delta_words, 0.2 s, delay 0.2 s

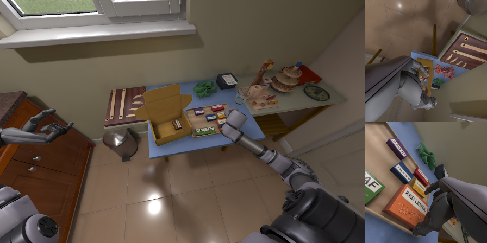R 302 645 444, 38 92 7, -10 -4 99, 58, tips 15 -3 124, 25 96 126, 5 43 74, -11 40 66, -27 38 60. L -465 381 271, 49 0 87, -40 -89 22, 37, tips 15 -11 125, 24 -82 126, 5 -44 74, -11 -40 66, -27 -38 60. Base. Head -36 56. Camera 715, 0 83 56, 100 0 0

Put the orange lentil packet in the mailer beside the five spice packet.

R down 7 close 1t500500500i500500500m500500499r500500500l500500500 L right 0 open 1t500500500i500500500m500500500r500500500l500499500 B500500500
